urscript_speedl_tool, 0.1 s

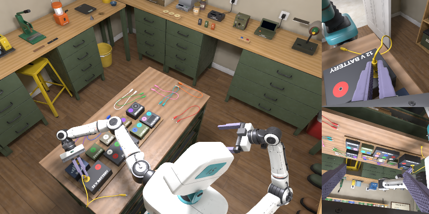R 291 945 577, -72 61 33, -41 0 -91, 128. L -413 1217 493, 46 56 -68, -83 0 -56, 11. Base. Camera 1325, 1 77 63, 100 -1 0

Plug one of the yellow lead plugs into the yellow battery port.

speedl(in_tool([0.000, 0.000, 0.000, 0.00, 0.00, 0.00]), a=5) # right
rq_move(0) # right
speedl(in_tool([-0.030, -0.007, 0.023, 0.00, 0.00, 0.00]), a=5) # left
rq_move(255) # left
set_base([0.000, 0.000, 0.00])
